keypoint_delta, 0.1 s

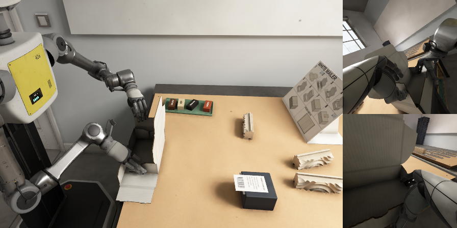R -172 788 784, 42 86 30, 67 -7 -74, 104, tips 8 -20 128, 27 117 132, 5 129 128, -7 120 128. L -172 667 944, 17 88 -44, -46 47 75, 37, tips 14 -25 134, 25 -77 136, 6 -78 135, -11 -79 131. Base. Camera 805, -1 56 83, 100 2 0

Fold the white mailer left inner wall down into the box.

R503508497494495509496506511t500500500i498502499m501491503r496494503 L496507468502498497498502504t500499501m500500501 B500500500
